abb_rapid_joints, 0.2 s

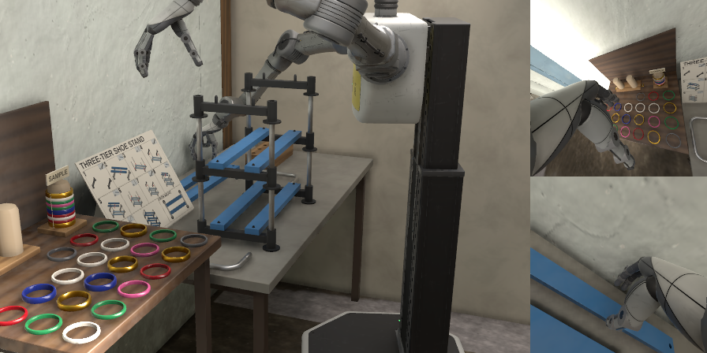R joints 58 66 -117 55 -26 1 157, 665 -593 69, 0 0 -100, 96 -29 0, 61, tips 12 12 134, 26 90 136, 7 90 135, -11 43 71. L joints 88 94 -64 93 -90 86 -141, 572 433 582, -14 -4 -99, -94 -31 14, 104, tips 9 10 133, 25 -112 135, 6 -113 135, -11 -113 131. Torso joints 740. Base. Camera 266 1934 809, 6 -95 -31, -100 -6 0
T_ROB_R: MoveAbsJ [57.8,65.8,-116.7,55.0,-26.0,1.1,157.2], vmax, fine, tool0;
T_ROB_R: g_MoveTo 61.0;
T_ROB_R: Set_thumb [12.3,12.4,134.4];
T_ROB_R: Set_index [26.1,89.5,135.8];
T_ROB_R: Set_middle [6.7,89.8,135.5];
T_ROB_R: Set_ring [-10.7,43.3,71.1];
T_ROB_L: MoveAbsJ [88.3,93.6,-63.9,93.1,-90.2,86.2,-141.2], vmax, fine, tool0;
T_ROB_L: g_MoveTo 103.7;
T_ROB_L: Set_thumb [8.8,9.9,133.1];
T_ROB_L: Set_index [24.9,-112.4,134.9];
T_ROB_L: Set_middle [6.5,-112.6,135.3];
T_ROB_L: Set_ring [-11.4,-113.3,131.3];
Set_torso [740.1];
Set_base [0.0,0.0,0.0];

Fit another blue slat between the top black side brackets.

T_ROB_R: MoveAbsJ [53.3,63.1,-111.8,50.5,-25.4,1.9,154.3], vmax, fine, tool0;
T_ROB_R: g_MoveTo 61.3;
T_ROB_R: Set_thumb [12.0,12.8,134.4];
T_ROB_R: Set_index [26.1,89.7,135.8];
T_ROB_R: Set_middle [6.7,89.9,135.5];
T_ROB_R: Set_ring [-10.8,43.4,70.7];
Set_base [0.3,0.2,0.0];
